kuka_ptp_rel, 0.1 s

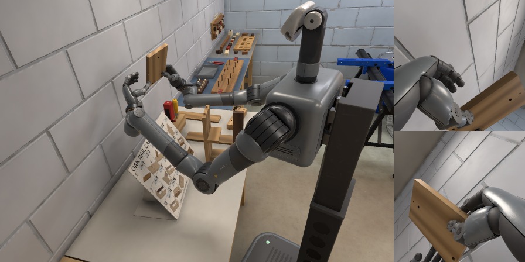R joints 51 16 -34 49 11 60 95, 698 -8 435, -6 95 31, 56 -23 79, 3, tips 31 46 119, 26 72 127, 6 61 127, -13 50 120. L joints 32 14 11 93 103 -44 11, 684 125 460, 7 -97 24, -88 -17 -44, 46, tips 17 -16 124, 26 -78 125, 6 -78 124, -15 -79 121. Torso joints 759. Base. Camera -145 811 892, 52 -64 -57, -81 -58 -8

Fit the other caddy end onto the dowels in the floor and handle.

R: GRIP(0.0)
L: PTP_REL {A1 0.29, A2 -0.09, A3 -0.23, A4 -0.11, A5 -0.08, A6 -0.08, A7 -0.18}
L: GRIP(46.0)
